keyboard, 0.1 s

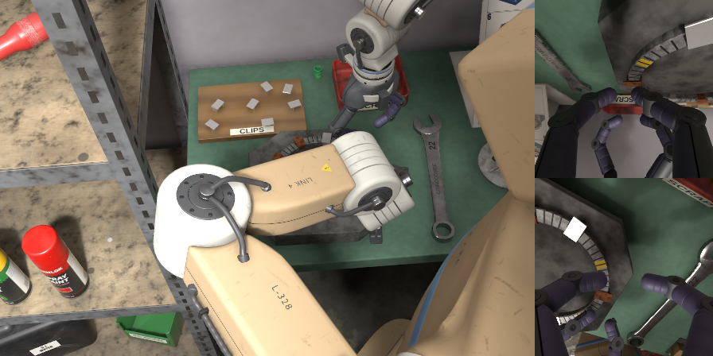R 117 824 632, 0 100 1, 90 -1 45, 31, tips 0 -24 130, 0 24 130. L 123 825 553, 10 74 66, -99 9 5, 14, tips 0 16 146, 0 -15 147. Base. Camera 896, -5 83 55, 100 6 0

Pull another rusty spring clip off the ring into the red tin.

R> a3 f2 s15 e5
